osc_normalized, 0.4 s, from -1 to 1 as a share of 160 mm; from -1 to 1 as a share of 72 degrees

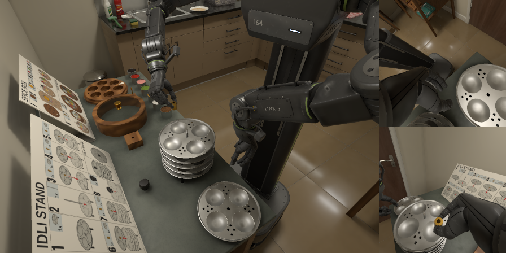R 403 -163 221, -20 54 -82, 94 34 0, 8, tips 12 21 105, 14 46 105, 5 38 53, -8 36 47, -18 35 43. L 358 86 104, 56 -9 -82, 80 -22 56, 26, tips 13 -20 104, 20 -58 105, 5 -59 105, -9 -34 55, -18 -33 50. Base. Camera 746 297 632, -50 -55 -67, -72 69 -2

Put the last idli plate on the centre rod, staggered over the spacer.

[0.051, 0.231, -0.017, 0.000, 0.000, 0.000, 1.00, 0.000, 0.000, 0.000, 0.000, 0.000, 0.000, 0.000, 0.000, 0.000, 0.000, 0.000, 0.000, 0.000, 0.000, 0.000, 0.139, 0.194, -0.191, -0.004, 0.148, 0.102, 0.36, 0.000, 0.000, 0.000, 0.000, 0.000, 0.000, 0.000, 0.000, 0.000, 0.000, 0.000, 0.000, 0.000, 0.000, 0.000, 0.000, 0.000, 0.000]
